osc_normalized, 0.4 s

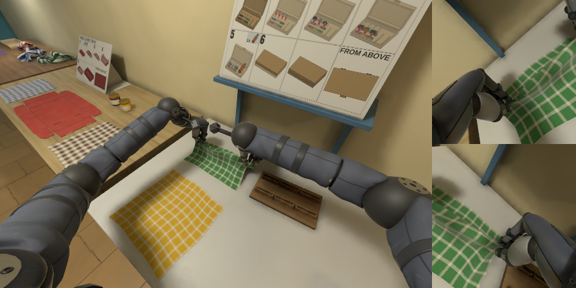R 608 66 70, 1 2 -100, 98 -20 0, 1, tips 16 34 125, 20 48 125, 4 53 125, -13 47 122, -28 49 109. L 659 263 64, 0 -3 -100, -91 42 -2, 0, tips 15 -36 125, 21 -50 125, 1 -50 126, -13 -47 122, -27 -49 109. Base. Head 18 42. Camera 130 26 567, 71 23 -67, 31 -95 0

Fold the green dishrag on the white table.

[0.000, 0.000, 0.000, 0.000, 0.000, 0.000, 1.00, 0.000, 0.000, 0.000, 0.000, 0.000, 0.000, 0.000, 0.000, 0.000, 0.000, 0.000, 0.000, 0.000, 0.000, 0.000, -0.001, 0.007, -0.006, 0.000, 0.000, 0.000, 1.00, 0.000, 0.000, 0.000, 0.000, 0.000, 0.000, 0.000, 0.000, 0.000, 0.000, 0.000, 0.000, 0.000, 0.000, 0.000, 0.000, 0.000, 0.000, 0.000, 0.000]
